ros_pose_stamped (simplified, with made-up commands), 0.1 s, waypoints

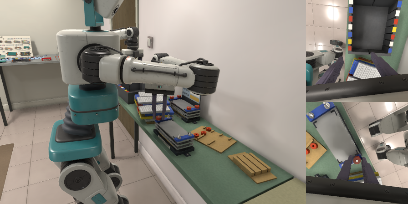R 321 -72 87, 0 0 -100, -87 49 0, 31. L 301 335 177, 0 0 -100, 94 35 0, 91. Base. Camera 2 -863 500, 32 87 -37, 94 -33 2
right_pose: {position: {x: 0.3206, y: -0.0725, z: 0.0869}, orientation: {x: 0.505, y: -0.863, z: -0.001, w: 0.000}}
right_gripper: {position: 0.0307}
left_pose: {position: {x: 0.3005, y: 0.3351, z: 0.1765}, orientation: {x: -0.569, y: -0.822, z: -0.001, w: 0.002}}
left_gripper: {position: 0.0908}
base: {forward: 0.0000, left: 0.0000, turn_left: 0.000}

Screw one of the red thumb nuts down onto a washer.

right_pose: {position: {x: 0.3210, y: -0.0722, z: 0.0871}, orientation: {x: 0.647, y: -0.762, z: -0.001, w: 0.001}}
right_gripper: {position: 0.0197}
left_pose: {position: {x: 0.2995, y: 0.3356, z: 0.1763}, orientation: {x: -0.571, y: -0.821, z: 0.001, w: 0.000}}
